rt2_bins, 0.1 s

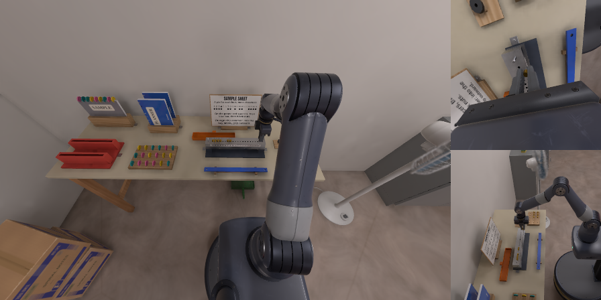R 565 -38 123, 0 0 -100, -100 1 0, 10. Base. Head 0 52. Camera 17 153 723, 62 0 -79, 0 -100 0

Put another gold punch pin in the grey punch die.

0 131 146 129 128 128 128 255 128 128 128 128 128
